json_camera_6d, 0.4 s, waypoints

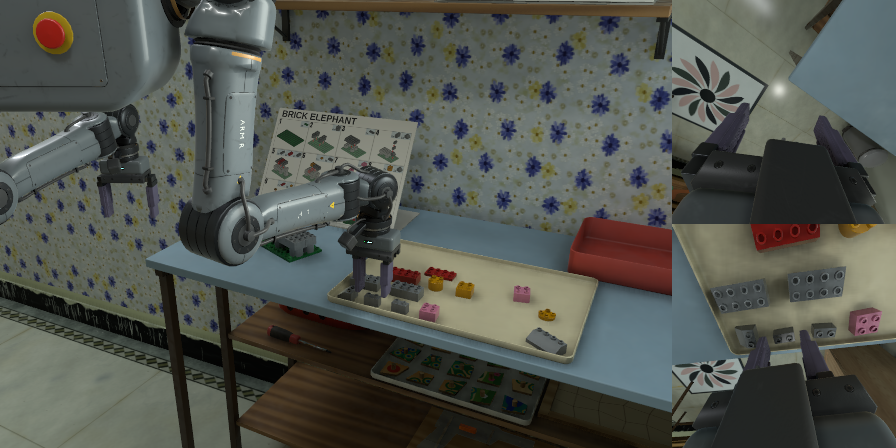R 73 124 1224, 1 92 38, 90 16 -40, 44. L -460 -30 1388, 1 92 38, 100 2 -8, 94. Base. Camera 626, -1 -92 -38
{"right": {"position": [0.073, 0.124, 1.224], "rotation": [0.429, -0.350, 0.833, 0.903, 0.156, -0.400], "gripper": 0.044}, "left": {"position": [-0.460, -0.030, 1.388], "rotation": [0.081, -0.380, 0.921, 0.997, 0.019, -0.079], "gripper": 0.094}, "base": [0.000, 0.000, 0.000]}

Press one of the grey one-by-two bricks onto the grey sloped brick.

{"right": {"position": [0.073, 0.143, 1.231], "rotation": [0.430, -0.350, 0.832, 0.903, 0.156, -0.401], "gripper": 0.044}, "left": {"position": [-0.460, -0.029, 1.388], "rotation": [0.081, -0.380, 0.921, 0.997, 0.020, -0.079], "gripper": 0.094}, "base": [0.000, 0.000, 0.000]}
